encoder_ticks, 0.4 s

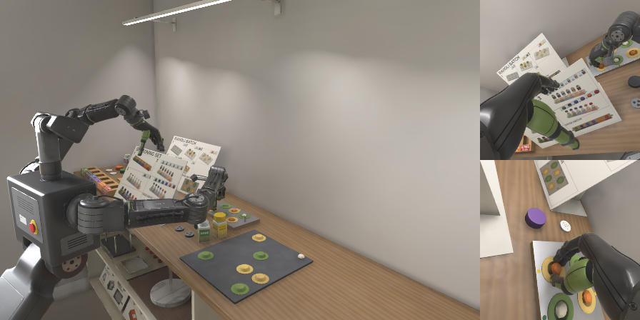R joints 84 32 -74 62 88 -63 -13, 654 -166 35, 0 0 -100, 76 65 0, 21, tips 14 29 124, 24 65 125, 6 65 125, -10 40 63, -21 39 57. L joints 134 15 -86 89 97 -96 75, 426 -12 317, 0 0 -100, -100 0 0, 96, tips 15 12 123, 21 -106 124, 4 -106 125, -13 -107 122, -28 -104 102. Torso joints 333. Base. Camera -457 -1135 645, 78 58 -25, 60 -80 3
3008,2409,1203,2759,3044,1337,1900,21,14,29,124,24,65,125,6,65,125,-10,40,63,-21,39,57,3572,2213,1074,3057,3147,953,2900,96,15,12,123,21,-106,124,4,-106,125,-13,-107,122,-28,-104,102,333,0,0,2048

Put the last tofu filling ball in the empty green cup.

3042,2457,1209,2808,3019,1302,1989,32,15,23,124,24,71,125,6,71,125,-10,40,65,-21,39,59,3573,2212,1074,3057,3148,952,2901,96,15,12,123,21,-106,124,4,-106,125,-13,-107,122,-28,-104,102,333,0,0,2048
